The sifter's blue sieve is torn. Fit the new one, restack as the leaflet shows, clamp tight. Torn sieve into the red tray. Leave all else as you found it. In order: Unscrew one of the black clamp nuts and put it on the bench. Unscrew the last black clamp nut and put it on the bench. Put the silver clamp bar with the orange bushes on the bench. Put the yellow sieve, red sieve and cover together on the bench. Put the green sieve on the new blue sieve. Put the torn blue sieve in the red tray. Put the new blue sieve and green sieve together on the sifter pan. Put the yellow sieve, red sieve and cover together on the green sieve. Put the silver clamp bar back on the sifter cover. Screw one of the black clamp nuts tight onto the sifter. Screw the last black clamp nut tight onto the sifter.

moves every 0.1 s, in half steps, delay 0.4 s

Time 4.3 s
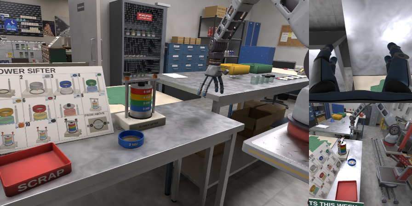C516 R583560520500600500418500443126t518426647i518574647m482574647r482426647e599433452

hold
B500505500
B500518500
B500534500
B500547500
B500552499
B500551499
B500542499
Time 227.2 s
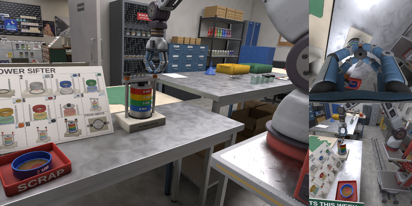C516 R504529484500600500582500443008t519488645i518512646m482512646r482488646e551423414

Rt500502499i500496499m500496499r500504499
R500498500500498500500t500499500i500501500m500501500r500499500
hold
Ri500500499r500500499
R500500500500492500500t500499500i500500499m500501500r500500499
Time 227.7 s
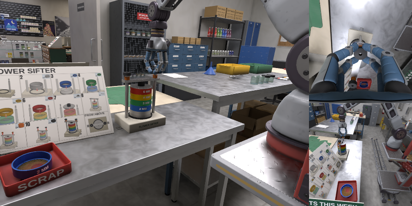C516 R504529484500600500575500434009t519488645i518512646m482512646r482487646e551423414

R500500500500450500500t500497500i500502500m500503500r500498500
R500498500500406500500t500493500i500506500m500507500r500494500
R500498500500384500500t499492500i500507500m500509500r500494500
R500500500500378500500i500505500
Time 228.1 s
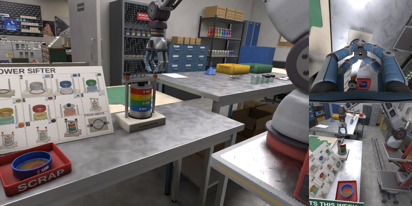C516 R504529484500600500576500435012t519487646i518514646m482513646r482485646e551423414

R500502500500378500500t499498501i500502501m500503501
R500500500500378500500m500500501r500499501
R500500500500378500500t500501501
R500500500500378500500m500499500
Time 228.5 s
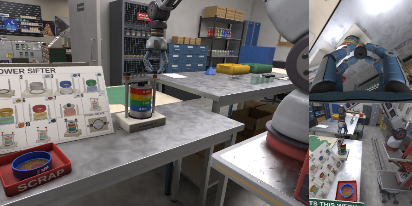C516 R504529484500600500599500485023t519480646i518519646m482519646r482481646e551423414

R500500500500378500500
R499500498500378500500
R500500500500378500500
R500500500500378500500
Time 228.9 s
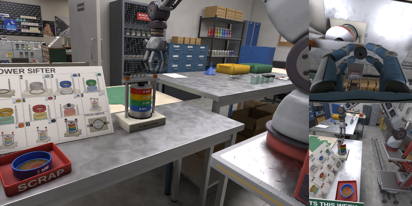C516 R504529485500600500565500576027t518479647i518521647m482522647r482478647e551423414

R502500499500380500500
R500500500500380500500
R500500500500378500500
R500500500500378500500
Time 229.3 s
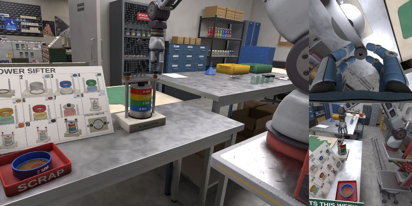C516 R504529484500600500481500598026t518479647i518521647m482521647r482479647e551423414

R500500500500378500500
R500500500500378500500
R500500500500378500500
R500500500500378500500
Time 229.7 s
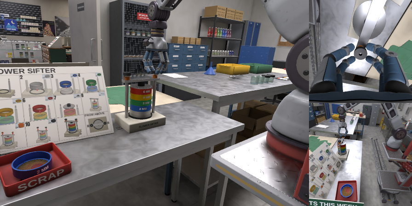C516 R504529484500600500411500547026t518479647i518521647m482521647r482479647e551423414

R500502500499378498500
R500500500499380498500
R500500500500380500500
R500500500500378500500
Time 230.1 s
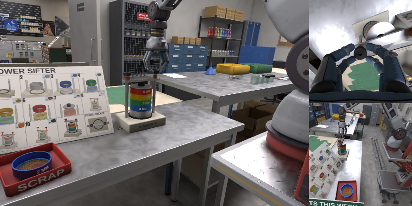C516 R504529484500600500408500460026t518479647i518521647m482521647r482479647e551423414

R500500500500378500500
R500500500500386500500
R500500500500428500500
R500500500500472500500
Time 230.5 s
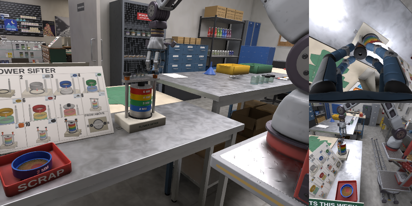C516 R504529484500600500474500404026t518479647i518521647m482521647r482479647e551423414

hold
hold
hold
hold
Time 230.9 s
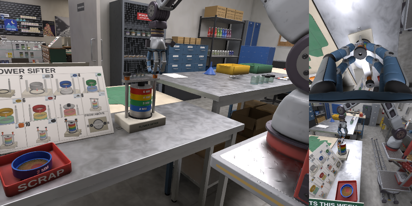C516 R504529484500600500536500407026t518479647i518521647m482521647r482479647e551423414

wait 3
R500502500t500504500i500496500m500496500r500504500
Rt500506500i500494500m500495500r500506500
R500500500500502500500t500506500m500495500
R500500500500510500500t500506500i500494500m500494500r500506500
R500500500500550500500t500502499i500498499m500499499r500502499
R500500500500594500500t500504498i500494498m500494498r500506498
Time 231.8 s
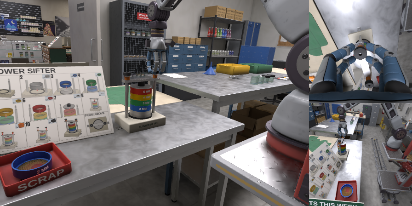C516 R504529484500600500539500408023t518481647i518520647m482520647r482480647e551423414

R499500498500618500500t500507497i500491496m500491496r500509496
R500500500500622500500t500508497i500490496m500490496r500510496
R500498500500622500500t500509496i500490495m500490495r500511495
R500498500500622500500t500510496i500488495m500489495r500513495
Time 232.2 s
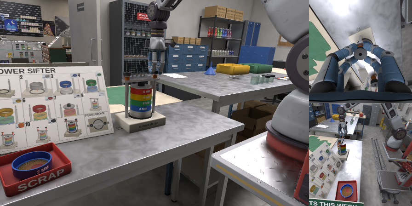C516 R504529484500600500514500401013t518485647i518514647m482515647r482485647e551423415

R500498500500622500500t500510495i500487494m500487494r500514494
R500498500500622500500m500487495
R500498500500622500500
R499498498500622500500t500509496
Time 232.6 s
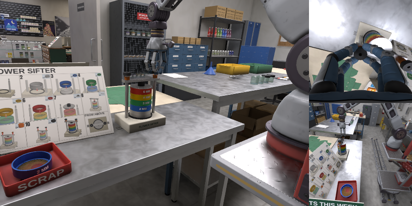C516 R504530484500600500441500419010t518487646i518512646m482513645r482487646e551423415

R499498498500622500500
R500498500500622500500
R500498500500622500500
R500498500500622500500
